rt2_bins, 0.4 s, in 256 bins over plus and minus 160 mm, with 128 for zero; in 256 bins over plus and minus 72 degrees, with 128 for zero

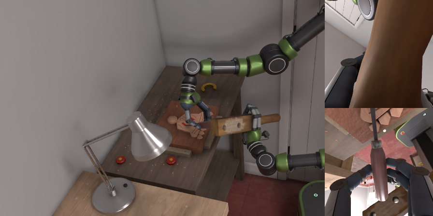R 678 41 136, -38 39 -84, -72 -69 0, 22, tips 0 -19 145, 12 20 145, -12 20 146. L 485 19 195, 4 -67 74, 66 -55 -52, 0, tips 0 1 142, 12 -1 142, -12 -11 145. Base. Camera 517 1301 1275, 19 -76 -63, -98 -11 -16

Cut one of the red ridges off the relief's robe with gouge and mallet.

0 128 128 128 128 128 128 241 128 128 128 128 128 128 128 128 128 138 117 121 128 149 108 255 128 128 128 128 128 128 128 128 128 128 128 128
